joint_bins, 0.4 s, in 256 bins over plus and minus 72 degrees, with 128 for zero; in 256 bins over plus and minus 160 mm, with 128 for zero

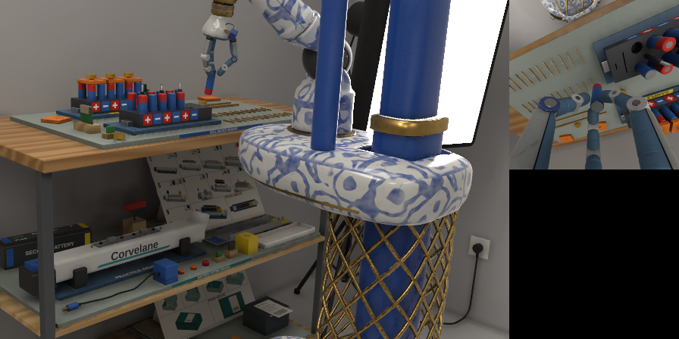R joints -65 49 -99 119 56 72 -92, 452 -24 1008, 14 0 -99, 78 62 11, 19, tips 0 -15 145, 16 8 146, -17 8 146. Torso joints 519. Base. Camera -839 1209 1186, 65 -72 -24, -73 -68 5

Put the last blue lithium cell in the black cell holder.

107 128 125 120 117 142 129 7 128 128 128 128 128 128 128 128 128 128 128 128 128
